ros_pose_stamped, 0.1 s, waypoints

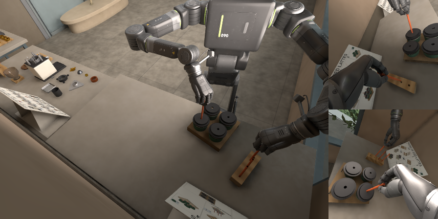R 430 -84 240, 2 1 -100, 70 71 2, 1, tips 15 37 124, 24 54 125, 6 52 125, -10 40 64, -22 39 58. L 588 165 218, 1 0 -100, -28 96 0, 0, tips 15 -40 124, 24 -53 125, 6 -56 125, -10 -40 64, -21 -39 58. Base. Camera 967 -59 847, -58 -24 -78, -28 96 -9
right_pose: {position: {x: 0.4303, y: -0.0836, z: 0.2403}, orientation: {x: 0.381, y: 0.925, z: 0.010, w: 0.007}}
right_gripper: {position: 0.0006}
right_thumb: {thumb_x: 0.0153, thumb_y: 0.0373, thumb_z: 0.1244}
right_index: {index_x: 0.0240, index_y: 0.0535, index_z: 0.1250}
right_middle: {middle_x: 0.0063, middle_y: 0.0523, middle_z: 0.1252}
right_ring: {ring_x: -0.0098, ring_y: 0.0400, ring_z: 0.0643}
right_little: {little_x: -0.0217, little_y: 0.0391, little_z: 0.0577}
left_pose: {position: {x: 0.5884, y: 0.1646, z: 0.2181}, orientation: {x: -0.141, y: 0.990, z: 0.000, w: 0.003}}
left_gripper: {position: 0.0000}
left_thumb: {thumb_x: 0.0153, thumb_y: -0.0399, thumb_z: 0.1241}
left_index: {index_x: 0.0242, index_y: -0.0533, index_z: 0.1249}
left_middle: {middle_x: 0.0060, middle_y: -0.0556, middle_z: 0.1248}
left_ring: {ring_x: -0.0102, ring_y: -0.0400, ring_z: 0.0643}
left_little: {little_x: -0.0215, little_y: -0.0395, little_z: 0.0577}
base: {forward: 0.0000, left: 0.0000, turn_left: 0.000}

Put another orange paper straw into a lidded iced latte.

right_pose: {position: {x: 0.4301, y: -0.0838, z: 0.1888}, orientation: {x: 0.380, y: 0.925, z: 0.009, w: 0.006}}
right_gripper: {position: 0.0000}
right_thumb: {thumb_x: 0.0153, thumb_y: 0.0390, thumb_z: 0.1241}
right_index: {index_x: 0.0238, index_y: 0.0527, index_z: 0.1247}
right_middle: {middle_x: 0.0063, middle_y: 0.0520, middle_z: 0.1249}
right_ring: {ring_x: -0.0099, ring_y: 0.0401, ring_z: 0.0657}
right_little: {little_x: -0.0215, little_y: 0.0391, little_z: 0.0575}
left_pose: {position: {x: 0.5603, y: 0.1271, z: 0.2585}, orientation: {x: -0.221, y: 0.975, z: 0.000, w: 0.002}}
left_thumb: {thumb_x: 0.0153, thumb_y: -0.0416, thumb_z: 0.1244}
left_index: {index_x: 0.0240, index_y: -0.0527, index_z: 0.1247}
left_middle: {middle_x: 0.0060, middle_y: -0.0555, middle_z: 0.1243}
left_ring: {ring_x: -0.0103, ring_y: -0.0401, ring_z: 0.0643}
left_little: {little_x: -0.0206, little_y: -0.0394, little_z: 0.0582}
base: {forward: -0.0002, left: 0.0001, turn_left: 0.000}
